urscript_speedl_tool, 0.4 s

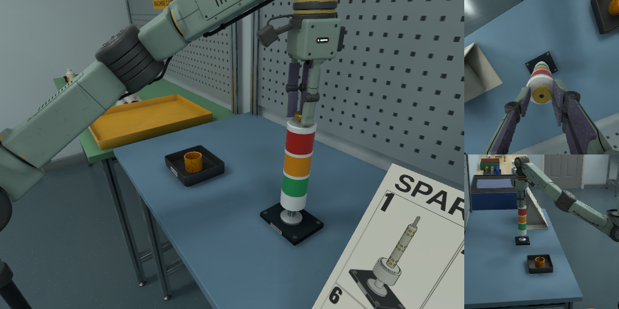R 123 165 452, 0 100 0, -13 0 99, 35. Base. Camera 429, -1 49 87, 100 2 0

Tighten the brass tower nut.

speedl(in_tool([-0.002, 0.002, -0.002, -0.01, 0.00, -2.06]), a=5)
rq_move(181)
set_base([0.000, 0.000, 0.000])
